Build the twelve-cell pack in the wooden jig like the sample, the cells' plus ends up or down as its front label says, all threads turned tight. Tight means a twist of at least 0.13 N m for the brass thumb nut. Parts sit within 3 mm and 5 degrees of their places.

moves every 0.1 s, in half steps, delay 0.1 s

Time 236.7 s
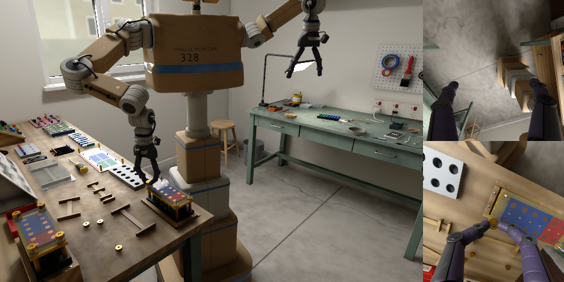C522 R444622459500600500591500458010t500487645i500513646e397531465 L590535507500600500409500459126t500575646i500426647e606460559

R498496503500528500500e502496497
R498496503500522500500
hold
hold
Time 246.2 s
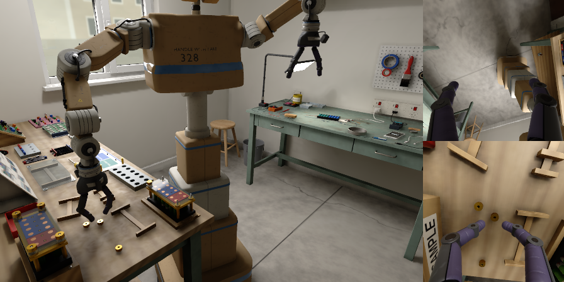C522 R411634427500600500562500578030t500477646i500523646e395525463 L590535507500600500409500459126t500575646i500426647e606460559

hold
hold
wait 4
R499510506
R499526509
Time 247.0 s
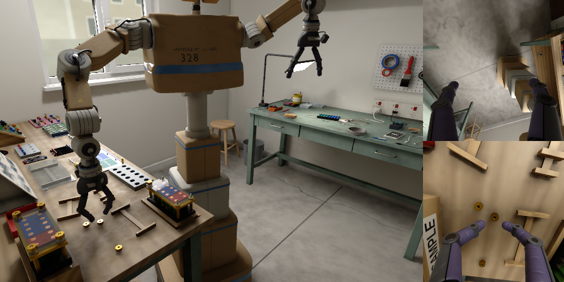C522 R411635427500600500562500578030t500477646i500523646e395525463 L590535507500600500409500459126t500575646i500426647e606460559

R499528509
R500520504
R501510503
R501504503
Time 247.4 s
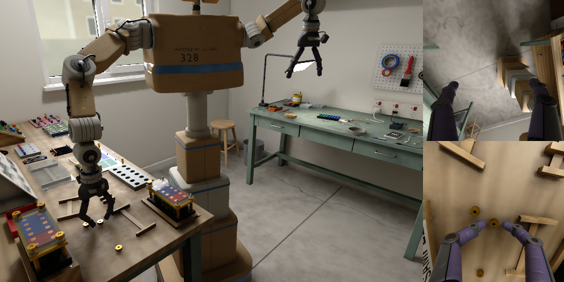C522 R411641428500600500562500578030t500477646i500523646e398529463 L590535507500600500409500459126t500575646i500426647e606460559

hold
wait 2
R500496504t500506500i500495500
R499496506500498500500
Rt500506500
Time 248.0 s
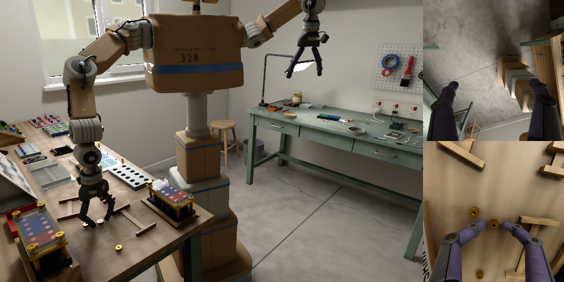C522 R410641428500600500562500578028t500478646i500523646e398530464 L590535507500600500409500459126t500575646i500426647e606460559

R501496503500502500500t500506500i500495500
Rt500506500i500495500
Rt500506500
Rt500502499i500498499
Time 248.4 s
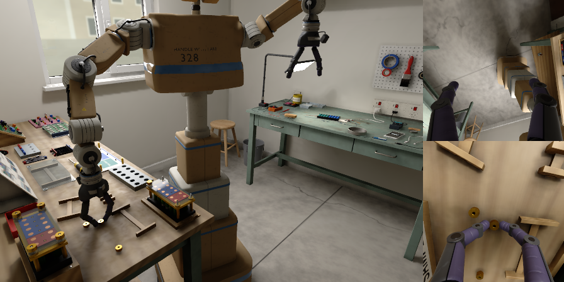C522 R410641428500600500563500578015t500485647i500517647e398530464 L590535507500600500409500459126t500575646i500426647e606460559

R500494504t500505497i500492497
R500474504t500507496i500487495
R501446503t500508496i500487495
R502420501t500508497i500487495
